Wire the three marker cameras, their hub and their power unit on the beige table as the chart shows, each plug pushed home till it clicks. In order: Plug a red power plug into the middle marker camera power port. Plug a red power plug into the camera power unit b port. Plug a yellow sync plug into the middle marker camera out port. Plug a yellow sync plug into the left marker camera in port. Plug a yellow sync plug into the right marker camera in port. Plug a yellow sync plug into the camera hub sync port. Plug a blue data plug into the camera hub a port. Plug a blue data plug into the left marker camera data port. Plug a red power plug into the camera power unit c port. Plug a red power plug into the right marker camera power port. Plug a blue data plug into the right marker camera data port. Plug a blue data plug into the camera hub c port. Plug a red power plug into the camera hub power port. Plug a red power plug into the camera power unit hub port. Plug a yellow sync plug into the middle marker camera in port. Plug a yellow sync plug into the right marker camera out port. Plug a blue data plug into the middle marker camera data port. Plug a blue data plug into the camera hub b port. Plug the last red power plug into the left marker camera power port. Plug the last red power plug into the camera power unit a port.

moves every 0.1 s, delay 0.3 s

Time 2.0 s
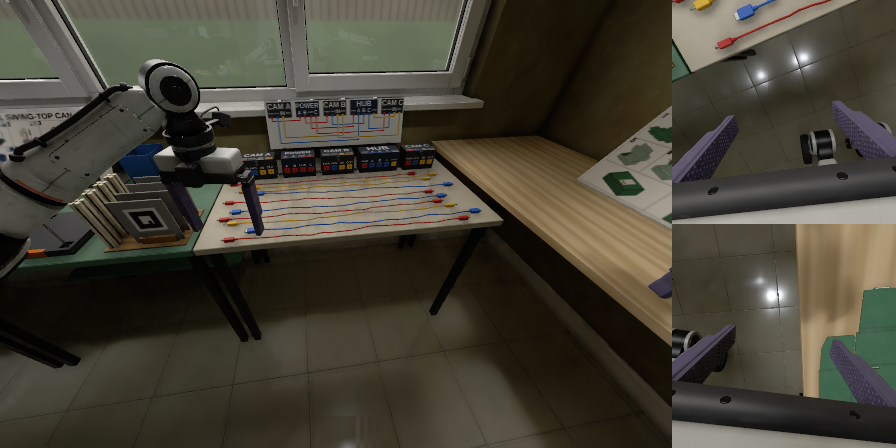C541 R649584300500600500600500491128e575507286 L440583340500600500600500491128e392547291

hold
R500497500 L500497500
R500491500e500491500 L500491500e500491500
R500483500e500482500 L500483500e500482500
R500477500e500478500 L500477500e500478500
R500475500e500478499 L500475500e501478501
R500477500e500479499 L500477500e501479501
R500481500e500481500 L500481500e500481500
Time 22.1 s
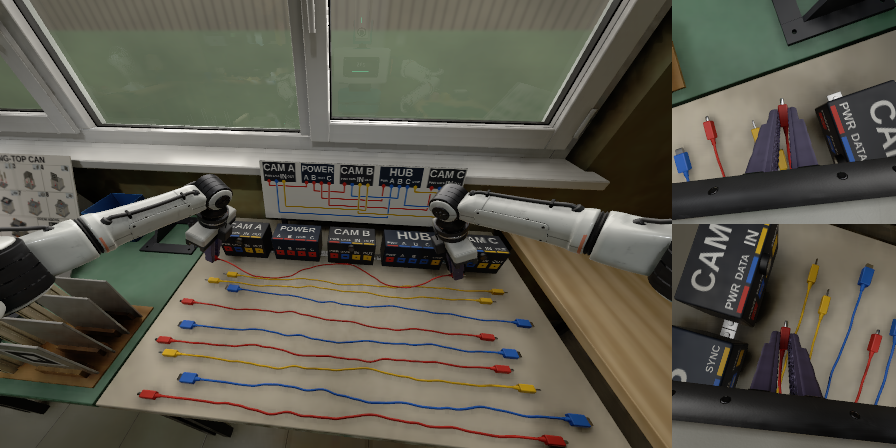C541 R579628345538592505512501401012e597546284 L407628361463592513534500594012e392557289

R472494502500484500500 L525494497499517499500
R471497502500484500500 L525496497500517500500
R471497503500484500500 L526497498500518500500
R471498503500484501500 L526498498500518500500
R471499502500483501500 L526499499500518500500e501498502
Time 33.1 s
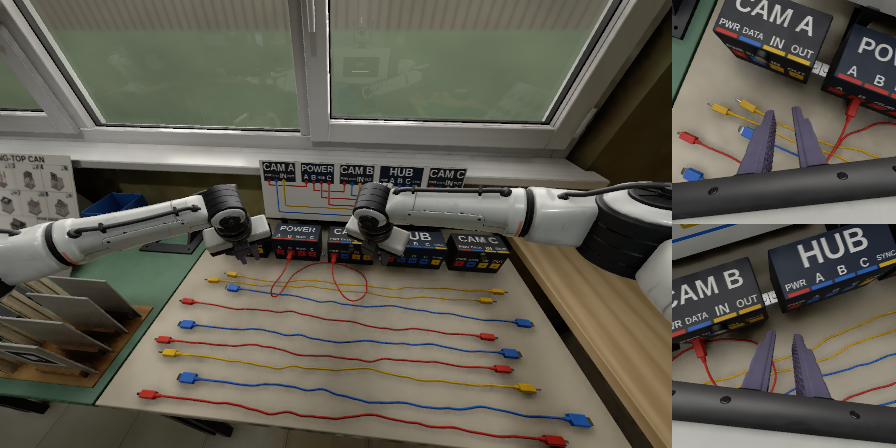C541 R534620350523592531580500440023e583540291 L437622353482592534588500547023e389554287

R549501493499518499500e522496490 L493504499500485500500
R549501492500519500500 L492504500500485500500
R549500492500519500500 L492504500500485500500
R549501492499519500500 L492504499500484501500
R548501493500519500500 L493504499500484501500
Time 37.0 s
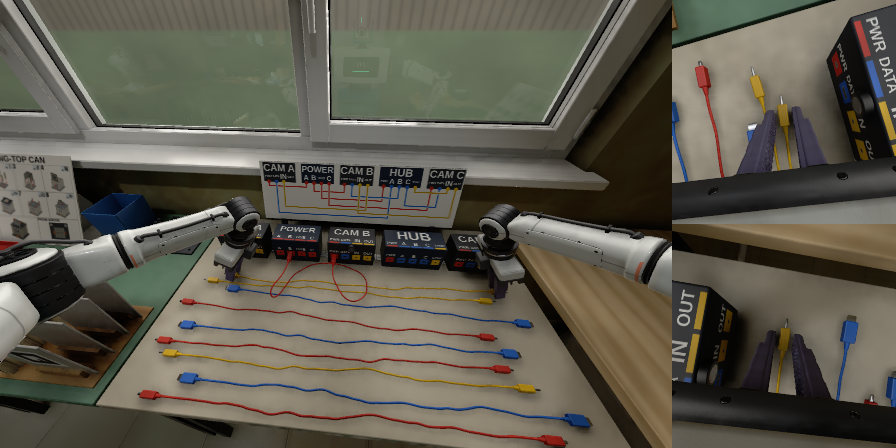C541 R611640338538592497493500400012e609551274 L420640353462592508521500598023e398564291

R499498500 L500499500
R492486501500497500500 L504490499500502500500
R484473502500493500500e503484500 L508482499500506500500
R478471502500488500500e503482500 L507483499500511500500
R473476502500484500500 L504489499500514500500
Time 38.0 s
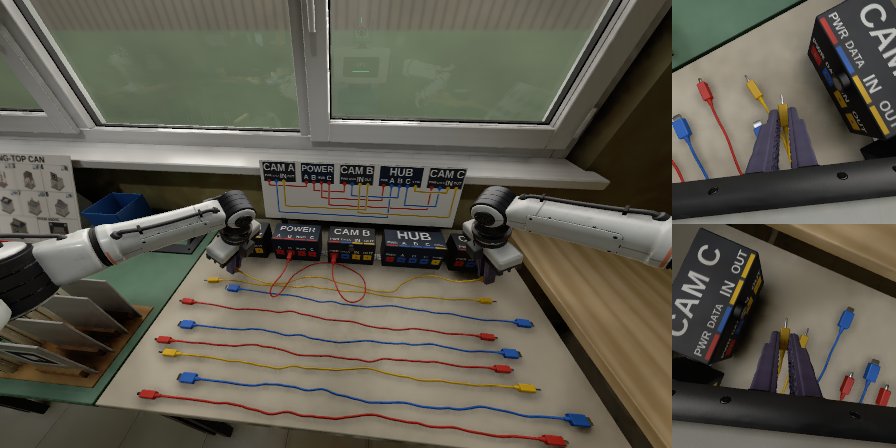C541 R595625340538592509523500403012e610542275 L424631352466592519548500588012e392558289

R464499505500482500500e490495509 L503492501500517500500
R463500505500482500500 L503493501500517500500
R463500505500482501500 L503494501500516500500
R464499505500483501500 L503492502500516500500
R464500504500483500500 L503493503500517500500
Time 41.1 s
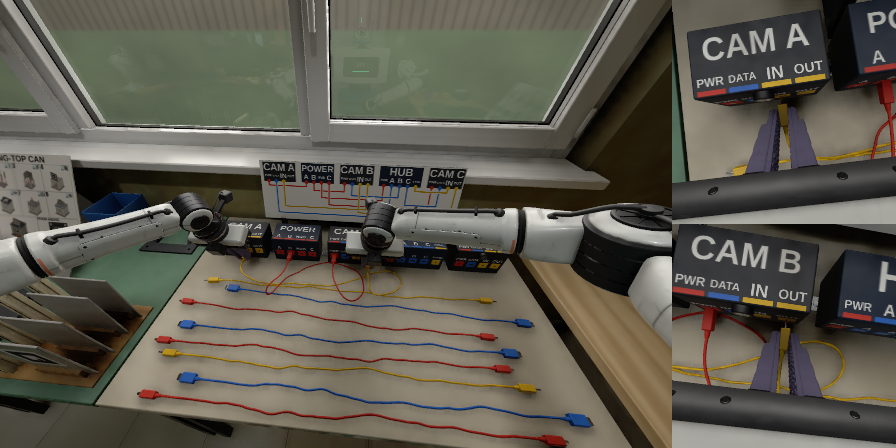C541 R522632357503592538600500491012e579547292 L428632365503592538600500491012e382555280

R501499509 L502499509
R501499511 L502500510
R501499512 L502500511
R500499507 L501499507
R500499504 L501499504
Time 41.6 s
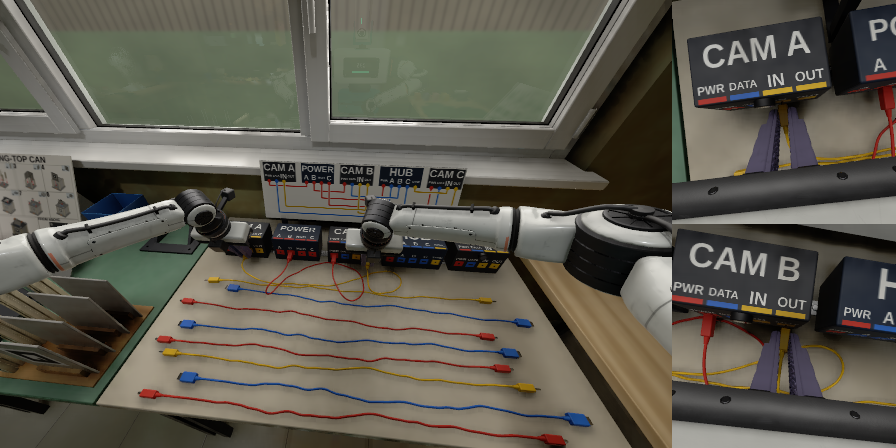C541 R522632359503593537600500491012e578547293 L428632367503593537600500491012e383556282

R500499502 L501499501
R500499499 L501499499
R500499498 L501499498
hold
hold
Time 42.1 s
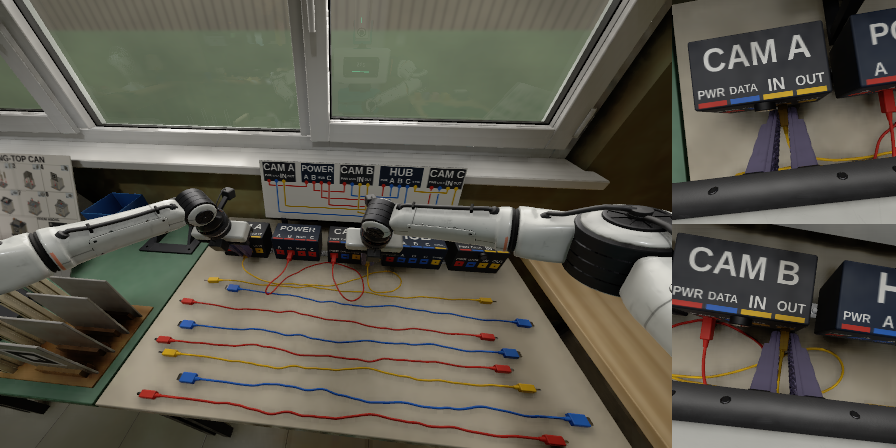C541 R522632359503592538600500491012e578547292 L428632367503592538600500491012e383556281

R500499499 L500499499500500500500
hold
L500499499
R500499499
R500499499500500500515 L500499499500500500514
R500499499500500500511 L500499499500500500511
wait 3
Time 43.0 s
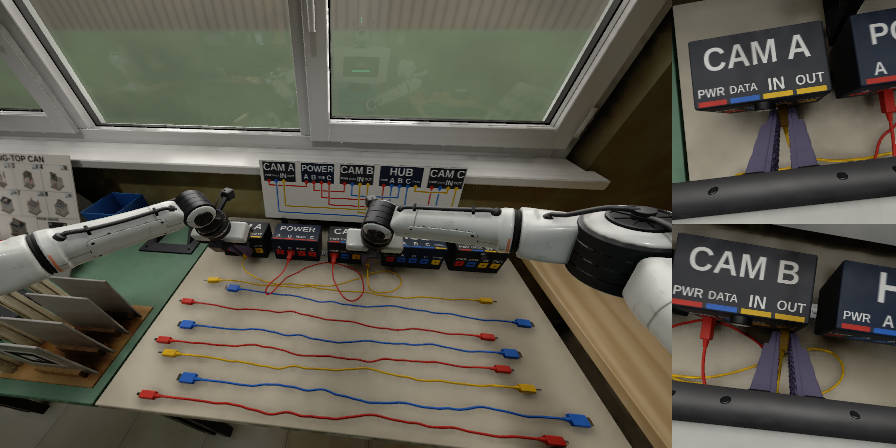C541 R522632359503592539600500491012e579548292 L428632367503592539600500492012e383556281

hold
R500499500 L500500500
R500491496 L500492496
R500482492 L499482491
R500481491500505500500 L498477487500493500500
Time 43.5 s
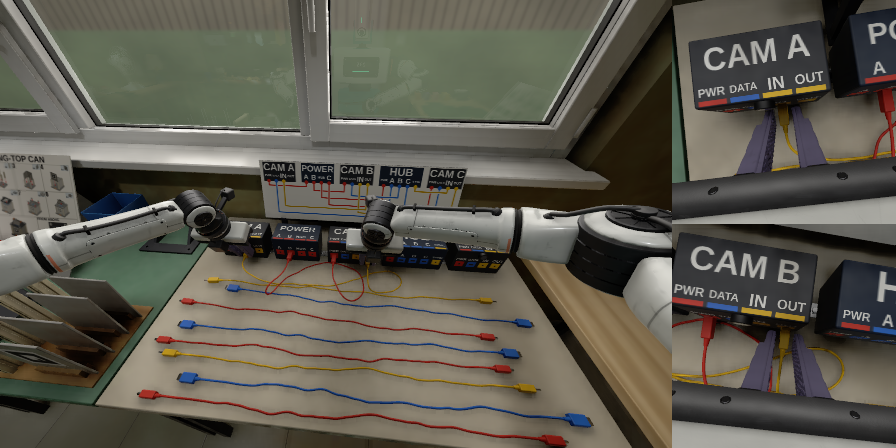C541 R522632359503592539600500491023e579547292 L428632367503592539600500492023e383556281

R500486493500510499500 L496478483500485500500
R501489495500512499500 L493483480500482500500
R504490495500513500500 L490488477500481500500
R507491494500513500500 L489491476500481500500
R509492494499513500500 L488493475499482500500
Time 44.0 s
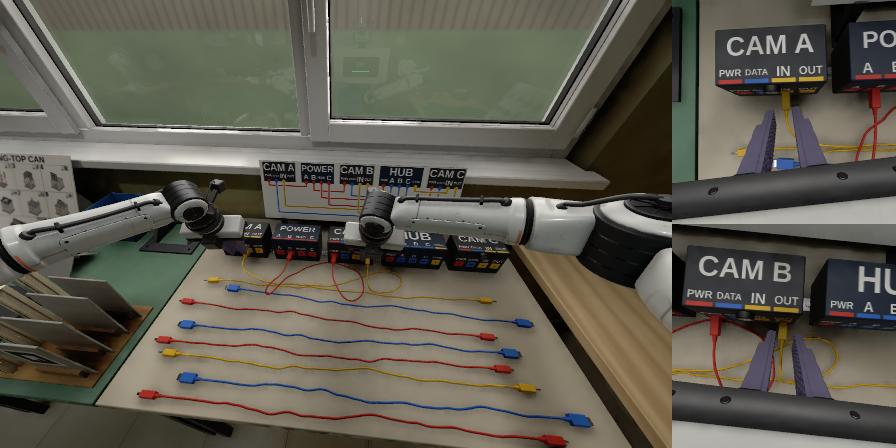C541 R522624355507592539598500482023e580544292 L427622360497592539600500506023e379553278

R510492495499513500500e498493501 L488495475499482500500
R510493496500513500500 L487496475500481500500
R510494496500512500500 L488496474500481500500
R511495495500512500500 L487497474499481500500
R511495496500513500500 L487497475499482500500
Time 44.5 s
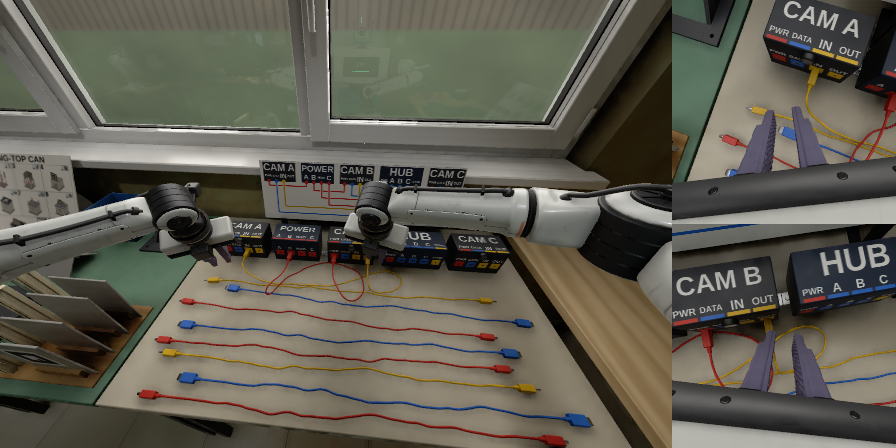C541 R526619352516592535591500458023e579541292 L421618347484592536591500541023e375551273

R511495496500513500500 L487497474499482500500
R512495496500512499500 L488497474499481500500e495495494
R513496496500512499500 L487497474500481500500
R512496496500513500500 L487497475500481500500
R512496496500513500500 L487498474499481500500
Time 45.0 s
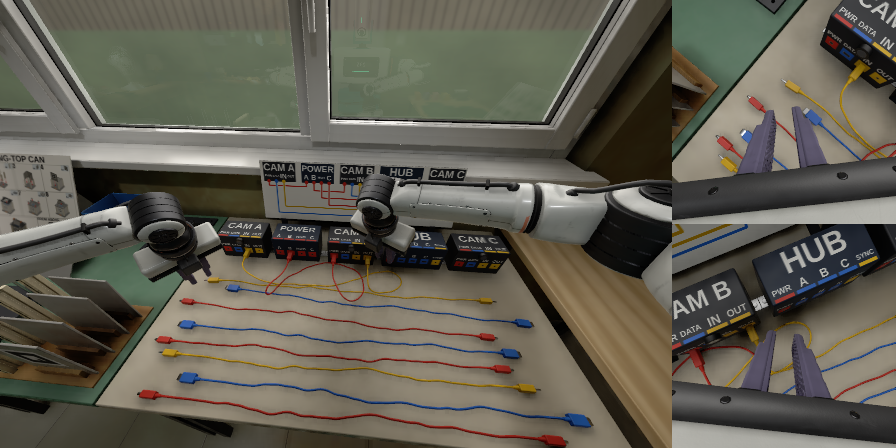C541 R533616350525592530576500435023e579540292 L413615331472592527568500573023e371549268

R512497496500513500500e501495499 L487497474499482500500
R512497496500513500500 L487497475499482500500
R512496496500512500500 L487497475499481500500
R511497496499512500500 L488498476500482501500
R507498498500508500500 L492498484500489501500
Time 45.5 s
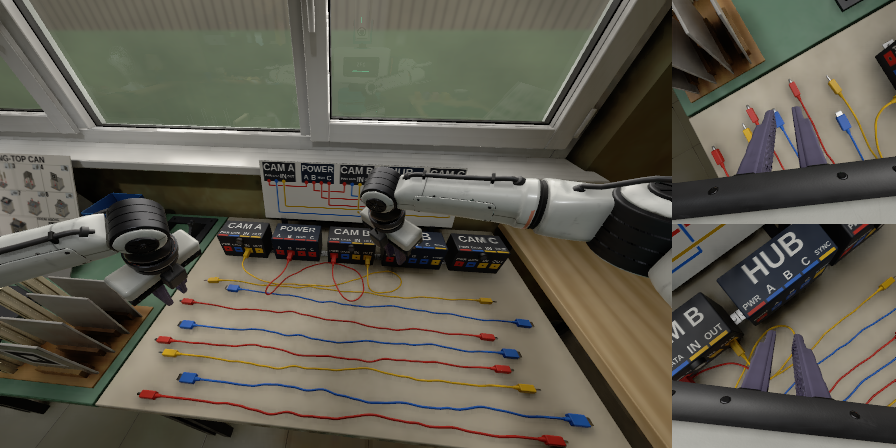C541 R539614348531592524560500420023e580539292 L406614318465592517542500591023e369549264

hold
hold
hold
R500500500
hold
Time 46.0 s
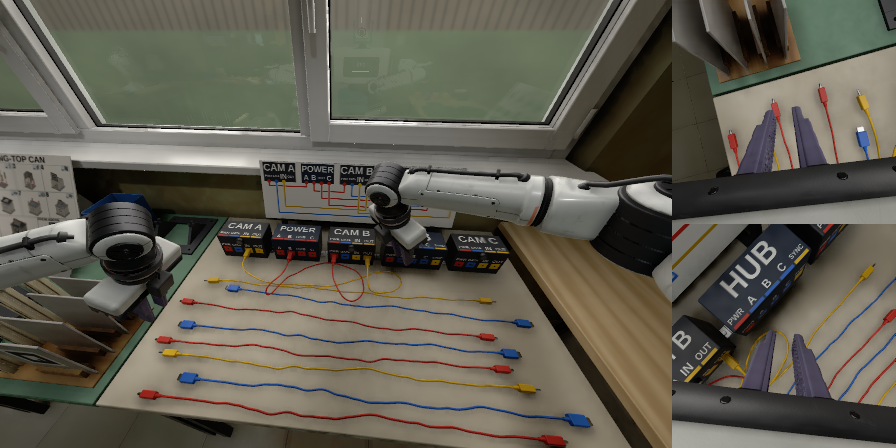C541 R543613346534592519548500412023e581539292 L402613310462592509522500598023e367548260

B501500492
B502500478
B503500462
R502500500 L501500501 B504500449
B505500439
L501500500 B505500434
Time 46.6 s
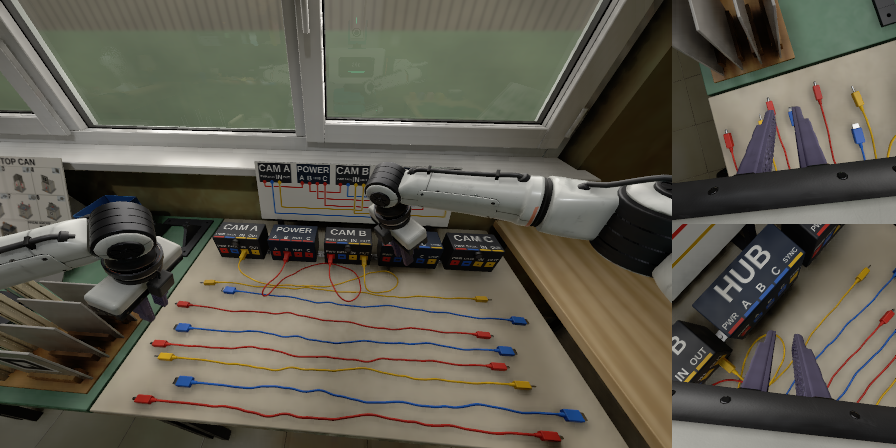C541 R543613346534592519548500412023e581539292 L402613310462592509522500598023e367548260

L501500500 B505499434
B504499438
B504500445
B503500457
B502500472
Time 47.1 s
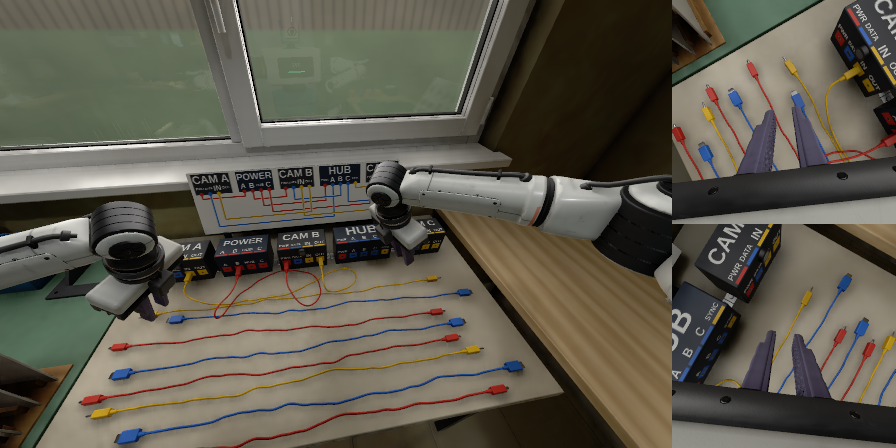C541 R543613346534592519548500412023e581539292 L402613310462592508522500598023e367548260

R499500500 L499500499 B501500488
R498500500
hold
R500500500
hold
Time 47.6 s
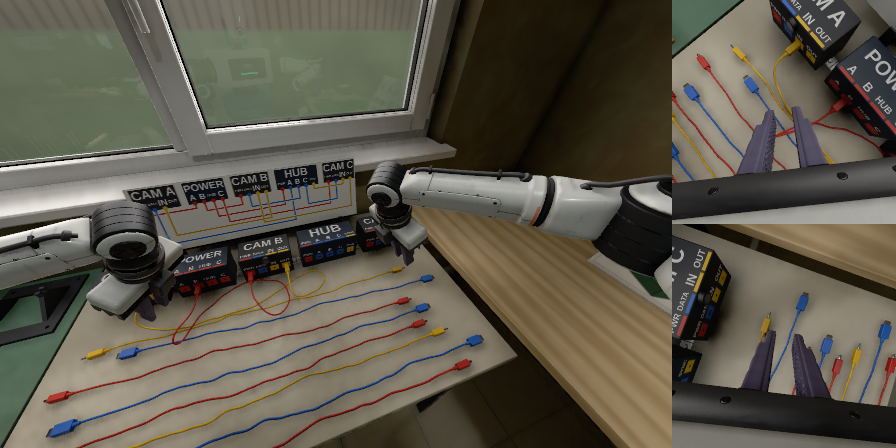C541 R543613346534592519548501412023e581539292 L402613310462592508522500598023e367548260

hold
hold
R499505503500502500500 L487506497500493500500
R499510506500503500500 L473512493500487500500
R498514508500504500500 L467515491500484500500
R498516509500505500500 L467515491500483500500
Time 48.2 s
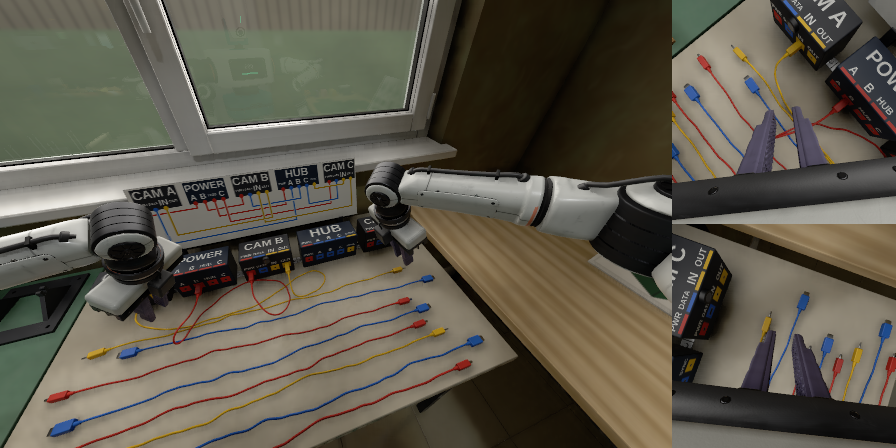C541 R543613346534592519548500412023e581539292 L402613310462592509522500598023e367548260

R498517510500506500500 L467515491500483500500
R498517511500506500500 L467515491500484500500
R498517510500505500500 L467515492501484500500
R498515509501505500500 L467514492501484500500
R498513508501504500500 L468513492500484500500
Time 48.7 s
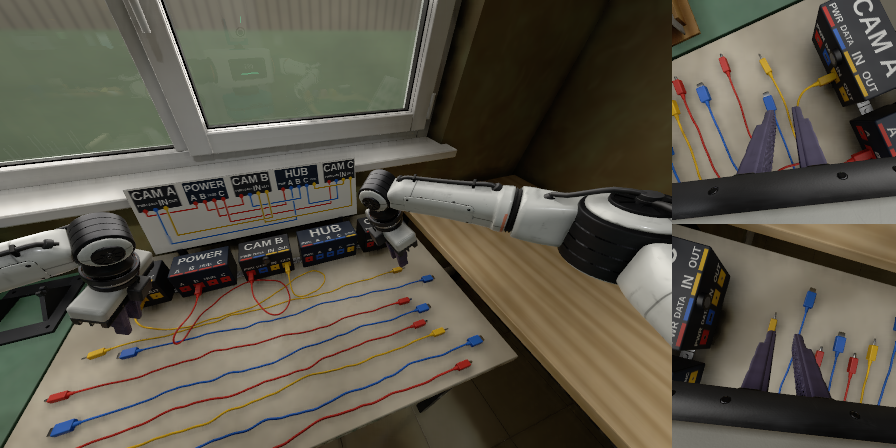C541 R542622351536592515539500408023e572545294 L384622305461592496490500599023e363546250

R499511506500503500500 L472512492500486500500
R500506504500502500500 L484508496500492500500
L495502499
hold
R500500500
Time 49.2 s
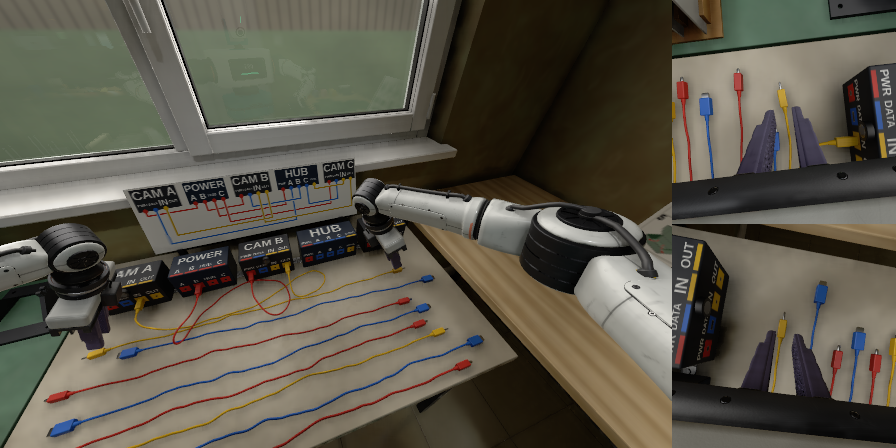C541 R541629355537592512532499405023e566550294 L368629301464592485463500593023e362545245

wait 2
L500500500
hold
L500501499
hold
L500500500
hold
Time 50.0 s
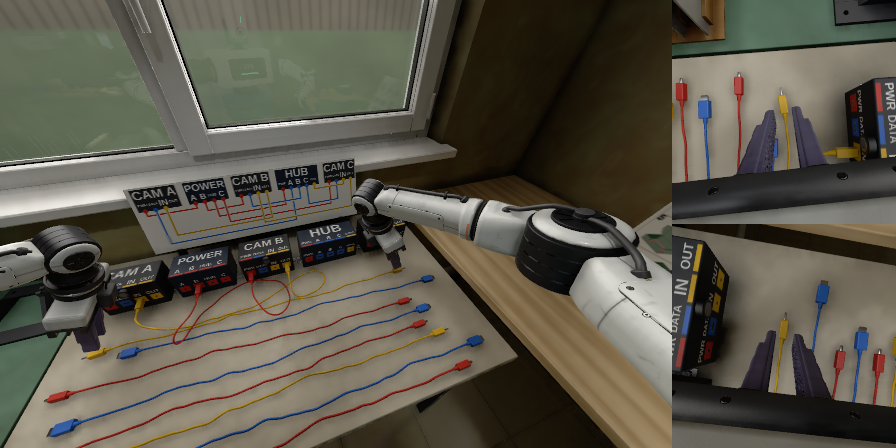C541 R541629356537592512531500405023e566550294 L367629300464592485462500592023e362545245

R502506501 L498505499500499500500
R506516503 L493515497
R507521503 L491520497
R506518503 L493518497501500500500
R505513502 L495514497
R504510501 L496510498
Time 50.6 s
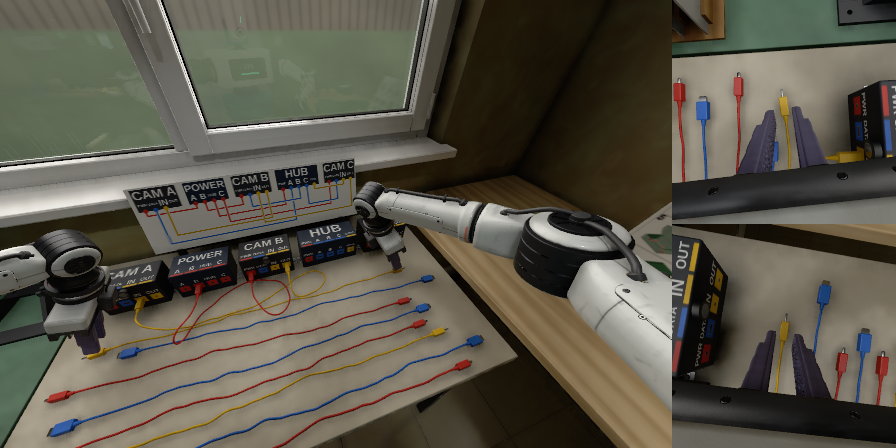C541 R543634357537592512531500405023e565553294 L365634300464592484461500592023e362545245

R503507501e498500501 L497506499
hold
hold
hold
hold
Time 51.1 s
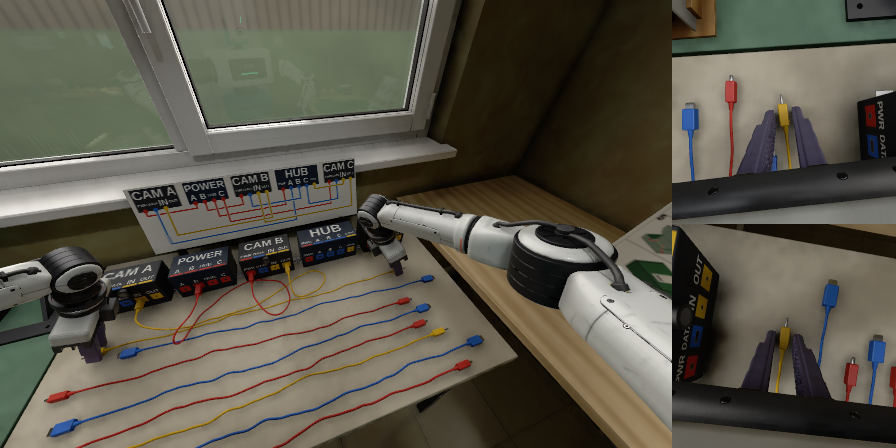C541 R545640357537592512531500405023e565555293 L362640298464592485461500592023e362546245

R500500500501500500477 L500500500500500500477
hold
hold
hold
hold
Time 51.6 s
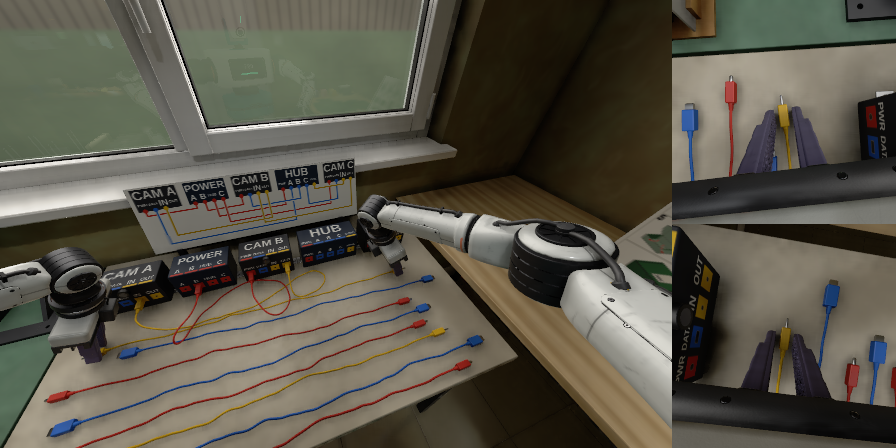C541 R545640357537592513531501405012e565555294 L362640298464592485461499592023e362546245

hold
R498494499500498500500 L505491502500501500500
R494484498500495500500 L514475506500505500500
R492480498500491500500 L525467511500509500500
R494484498499487500500 L535470514499513501500
R496489500499483500500 L543478518499516501500
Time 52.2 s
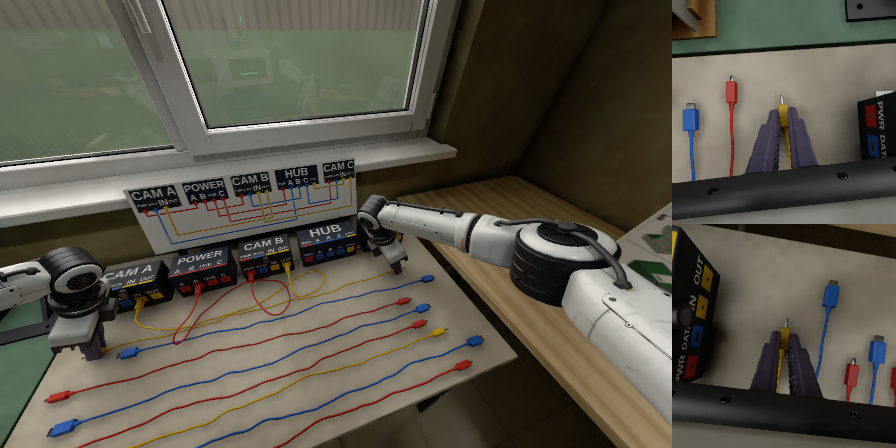C541 R544638357537592514534501406012e567553294 L364637299464592486462499593012e362545244

R497491501499482500500 L548485520499517500500e508508527
R498490501500482500500 L550492519500517500500
R498490501500483500500 L550497520500517500500
R498491502500483500500 L550499520500517500500
R499491504500482500500e514491497 L550499521500518499500
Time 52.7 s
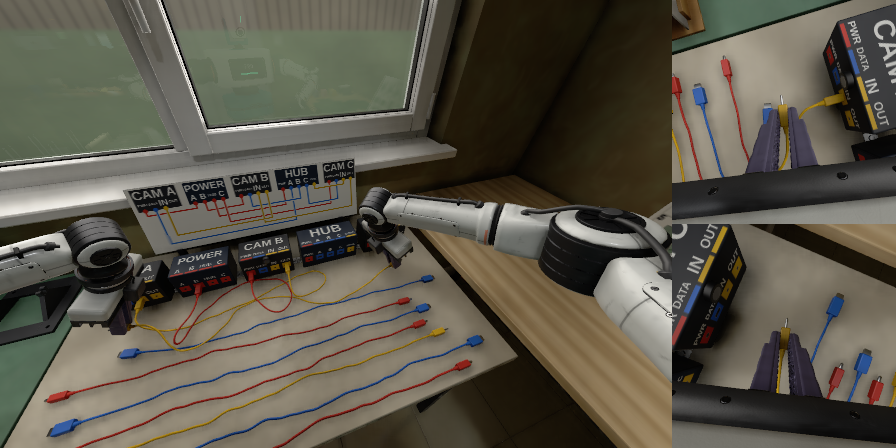C541 R541630357531592523559500419012e575548293 L386624308461592496490500599012e365548256

R501491506499482500500e514490496 L550500521500518499500
R502492507499482500500e513493496 L551500520500517500500
R502494508500482500500e514495495 L551500521500517500500
R504497509501483500500e514498495 L551500520500518500500
R504498509500483500500e514498494 L551499520500518499500
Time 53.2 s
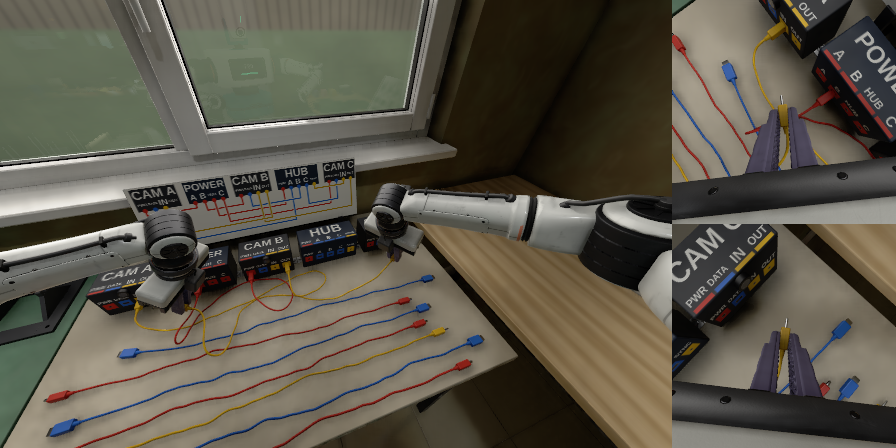C541 R541625359523592531581500441012e581544292 L411623318462592508520500598012e374554271

R505499509500482500500e512499495 L551499521501518499500e533502527
R505500510500482500500 L551499521501518499500e535500525
R505502509500482500500 L551499521500518500500e535502522
R505502509500482500500 L551500520500517500500e536501520
R504503509500482500500 L551500520501517499500e537498518
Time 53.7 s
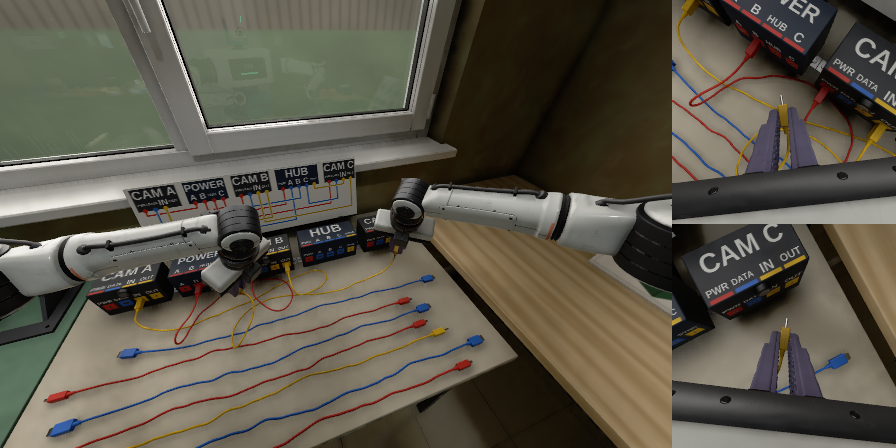C541 R543623364510592538597500475012e590542288 L442623331467592521554500584012e396558291

R503504509500483500500 L551499521501518499500
R502505509500483500500 L551499521500518499500
R502507509500482500500 L551499521500518499500
R502509509501483500500 L552499521501518499500
R500511509501488500500 L550500520501518500500
